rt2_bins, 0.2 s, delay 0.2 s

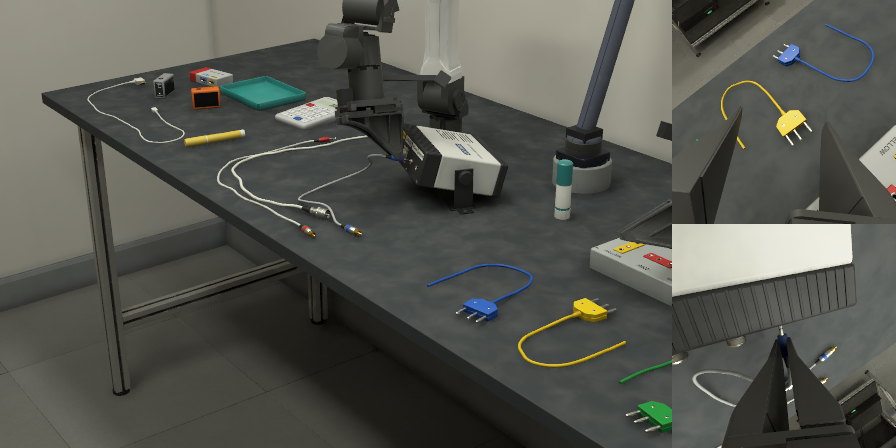R 305 -130 892, 14 32 -94, 26 90 35, 8. L 292 361 916, 74 -42 -53, -65 -64 -40, 75. Camera 1372 1274 1544, -51 -76 -40, -82 57 -3

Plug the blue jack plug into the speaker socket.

0 126 129 126 127 128 130 255 128 128 128 128 128 128 0
